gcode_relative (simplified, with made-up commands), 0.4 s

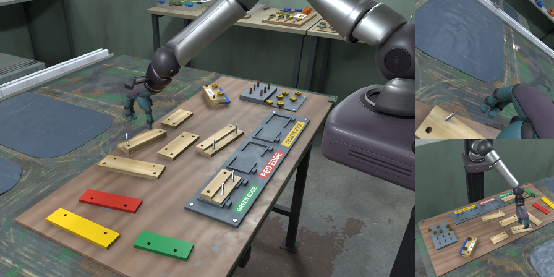R 706 147 76, 0 0 -100, 100 -6 0, 67, tips 15 6 124, 24 88 125, 7 88 125, -10 40 66, -21 39 60. Base. Camera -96 808 602, 55 -67 -50, -77 -64 1

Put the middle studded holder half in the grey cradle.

G91 G1 X0.0 Y-0.1 Z-4.9 A0.0 B0.0 C0.0 S67.2
